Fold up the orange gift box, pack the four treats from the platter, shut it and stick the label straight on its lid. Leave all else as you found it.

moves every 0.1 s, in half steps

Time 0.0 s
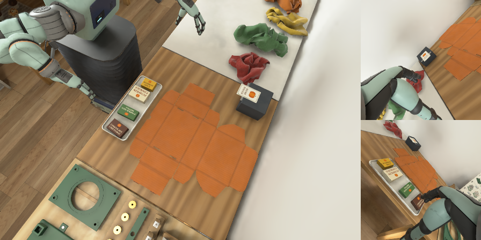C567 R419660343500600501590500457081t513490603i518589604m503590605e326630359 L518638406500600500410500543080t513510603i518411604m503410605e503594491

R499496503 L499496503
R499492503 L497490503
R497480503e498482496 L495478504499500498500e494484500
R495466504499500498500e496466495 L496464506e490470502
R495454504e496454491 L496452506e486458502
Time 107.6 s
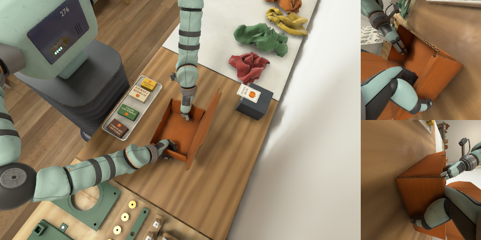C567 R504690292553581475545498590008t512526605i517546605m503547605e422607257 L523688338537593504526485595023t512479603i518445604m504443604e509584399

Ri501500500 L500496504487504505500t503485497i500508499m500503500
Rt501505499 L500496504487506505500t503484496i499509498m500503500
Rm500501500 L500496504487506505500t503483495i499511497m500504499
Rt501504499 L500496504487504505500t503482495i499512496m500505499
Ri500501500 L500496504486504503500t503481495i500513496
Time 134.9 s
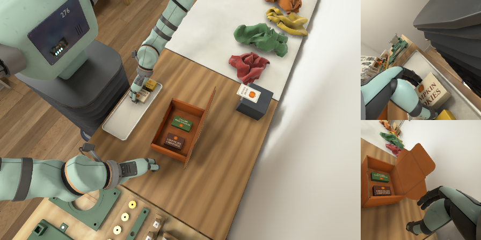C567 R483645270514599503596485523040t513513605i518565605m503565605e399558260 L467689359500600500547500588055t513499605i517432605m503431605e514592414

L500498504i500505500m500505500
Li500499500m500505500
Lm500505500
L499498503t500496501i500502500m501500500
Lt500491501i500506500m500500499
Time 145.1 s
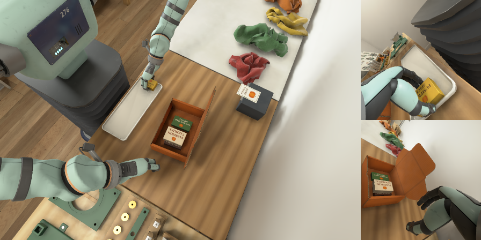C567 R483645271514599503596485523040t513513605i518565605m503565605e399558260 L477689373500600500545500589040t513490605i518438605m503437605e514589432

Lt501487499i500507499m500506499
L498494501
L498468501
L503438497
L522422480
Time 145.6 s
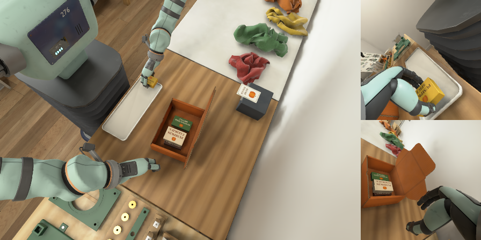C567 R483645271514599503596485523040t513513605i518565605m503565605e399558260 L478680372500600500545500589039t513490605i518438605m503438606e512582433

L543420457500498500500
L562436436500494500500
L574458421500494500500
L574474412500494500500
L572484406499494498500
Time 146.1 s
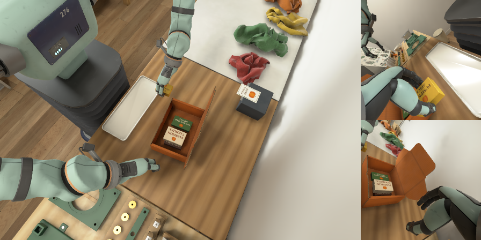C567 R483645270514599503596485523040t513513605i518565605m503565605e399558260 L497667352499600501540500591039t513490605i518438605m503438606e506566418

L568490401499494498500
L563498401
L558512408497496499500e497546424
L549528420497496499500e501562433
L530552451e505568455
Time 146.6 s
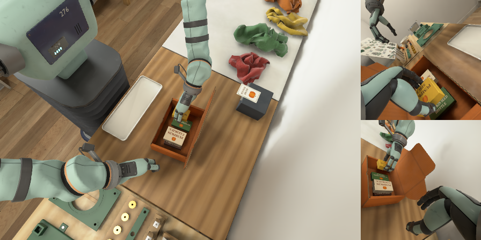C567 R483645270515599503596485523040t513513605i518565605m503565605e399558260 L513671326499600501538500593039t513490605i518438605m503438606e504573395

L513572484499498498500e512574476
L504568500
L500550504
L498528505
hold
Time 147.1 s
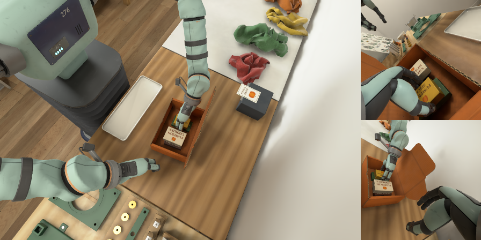C567 R483645271514599503596485523040t513513605i518565605m503565605e399558260 L514685325500600500537500593039t513490605i518438605m503438606e506587392

hold
hold
L499498503
R509492505499502498500
R531480511498506490500
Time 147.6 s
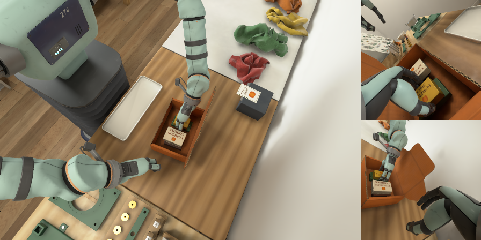C567 R485644271516599503596484522040t513513605i518565605m503565605e399558261 L514685325500600500537500593039t513490605i518438605m503438606e506587392

R555464519496510480500
R578450527496516474500
R589436533497524471500e533522497
R588428536500532472500e534532493
R575428536502536478500e538538493
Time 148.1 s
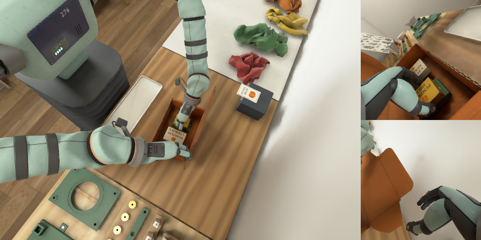C567 R508628278538592495593462501040t513513605i518565605m503565605e406561261 L514685325500600500537500593039t513490605i518438605m503438606e506587392

R557432539504538490500e539538495
R533444543508538503500e539542495
R506456547510532515500e535540496
R484466550511522526500e532538498
R466472550511512532500e529542497
